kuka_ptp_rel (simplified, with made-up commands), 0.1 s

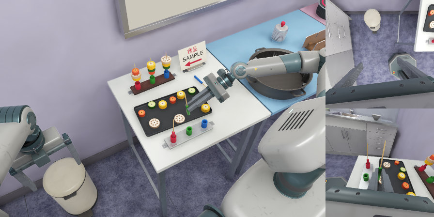R joints 75 66 -91 117 -62 29 -49, 553 -158 121, 22 82 -52, 97 -25 1, 12. L joints -21 128 23 112 123 -75 32, 496 415 295, 0 0 -100, 0 -100 0, 128. Torso joints 663. Base. Camera 20 338 1014, 52 -35 -78, -59 -81 -3

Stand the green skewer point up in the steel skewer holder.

R: PTP_REL {A1 -2.27, A2 0.75, A3 0.42, A4 2.12, A5 0.42, A6 -2.45, A7 -1.67}
R: GRIP(0.0)
